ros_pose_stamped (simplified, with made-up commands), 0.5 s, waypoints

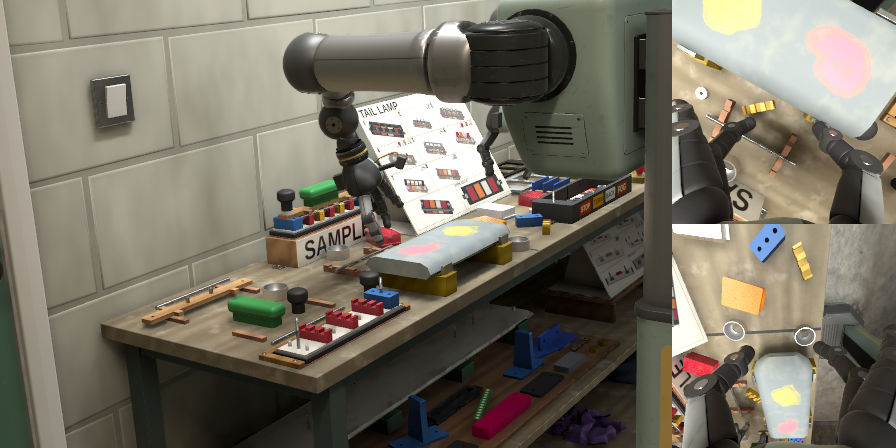R 409 -405 156, 1 1 -100, -100 -1 -1, 68, tips 0 -44 145, 23 102 129, 0 42 146, -23 103 129. L 518 -81 96, -23 -22 -95, -40 91 -11, 66, tips 0 43 145, 23 -100 131, 0 -41 147, -23 -99 132. Base. Camera -563 1442 585, 60 -76 -25, -79 -60 -6
right_pose: {position: {x: 0.4092, y: -0.4047, z: 0.1563}, orientation: {x: -0.712, y: 0.703, z: 0.000, w: 0.005}}
right_gripper: {position: 0.0685}
right_thumb: {thumb_x: 0.0000, thumb_y: -0.0441, thumb_z: 0.1447}
right_index: {index_x: 0.0230, index_y: 0.1022, index_z: 0.1290}
right_middle: {middle_x: 0.0000, middle_y: 0.0421, middle_z: 0.1464}
right_ring: {ring_x: -0.0230, ring_y: 0.1029, ring_z: 0.1287}
left_pose: {position: {x: 0.5177, y: -0.0809, z: 0.0964}, orientation: {x: 0.196, y: -0.968, z: 0.084, w: 0.133}}
left_gripper: {position: 0.0657}
left_thumb: {thumb_x: 0.0000, thumb_y: 0.0428, thumb_z: 0.1446}
left_index: {index_x: 0.0230, index_y: -0.1003, index_z: 0.1313}
left_middle: {middle_x: 0.0000, middle_y: -0.0407, middle_z: 0.1466}
left_ring: {ring_x: -0.0230, ring_y: -0.0990, ring_z: 0.1323}
base: {forward: 0.0000, left: 0.0000, turn_left: 0.000}

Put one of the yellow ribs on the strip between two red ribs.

right_pose: {position: {x: 0.4092, y: -0.4049, z: 0.1562}, orientation: {x: -0.712, y: 0.703, z: 0.000, w: 0.005}}
right_gripper: {position: 0.0695}
right_thumb: {thumb_x: 0.0000, thumb_y: -0.0444, thumb_z: 0.1447}
right_index: {index_x: 0.0230, index_y: 0.1019, index_z: 0.1296}
right_middle: {middle_x: 0.0000, middle_y: 0.0427, middle_z: 0.1464}
right_ring: {ring_x: -0.0230, ring_y: 0.1033, ring_z: 0.1282}
left_pose: {position: {x: 0.5347, y: -0.1335, z: 0.0823}, orientation: {x: 0.325, y: -0.929, z: 0.115, w: 0.138}}
left_gripper: {position: 0.0661}
left_thumb: {thumb_x: 0.0000, thumb_y: 0.0428, thumb_z: 0.1445}
left_index: {index_x: 0.0230, index_y: -0.1035, index_z: 0.1282}
left_middle: {middle_x: 0.0000, middle_y: -0.0413, middle_z: 0.1466}
left_ring: {ring_x: -0.0230, ring_y: -0.1034, ring_z: 0.1277}
